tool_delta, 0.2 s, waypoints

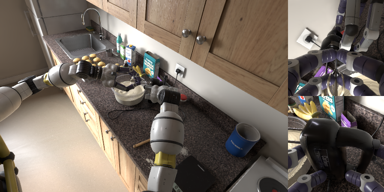R 143 756 907, -6 57 82, 100 7 2, 133, tips 29 -72 234, 29 87 234, -29 32 230, -29 -34 230. L -6 692 930, 93 32 16, -12 71 -70, 0, tips 29 12 233, 29 -10 233, -29 -13 234, -29 14 234. Camera 874, 4 66 75, 100 -6 0

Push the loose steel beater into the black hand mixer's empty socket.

R501503499500500500485t500525498i500453498m500492497r500510497 L499499496500500500501t500498500i500502500m500505498r500494498
